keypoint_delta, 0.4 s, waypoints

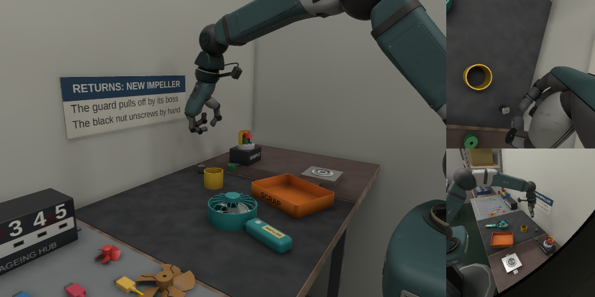R -35 163 833, 35 83 43, -81 50 -30, 3, tips 17 34 106, 18 60 107, 7 43 74. Camera 1111, 0 25 97, 100 -1 0

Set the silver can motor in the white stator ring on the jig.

R496533504476484539484494520t500500500i499500500m500500500
